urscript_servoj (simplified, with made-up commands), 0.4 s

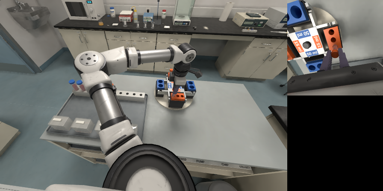R joints -41 104 89 110 76 85 19, 687 -124 150, 0 -2 -100, -100 -3 0, 20. Torso joints 673. Base. Head 6 50. Camera 247 8 610, 64 7 -77, 11 -99 0
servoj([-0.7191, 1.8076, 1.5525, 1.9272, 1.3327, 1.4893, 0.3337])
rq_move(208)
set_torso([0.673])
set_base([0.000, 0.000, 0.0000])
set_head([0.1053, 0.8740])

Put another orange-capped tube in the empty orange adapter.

servoj([-0.7192, 1.7972, 1.5721, 1.9402, 1.3585, 1.4696, 0.3245])
rq_move(176)
set_base([0.000, 0.000, 0.0001])
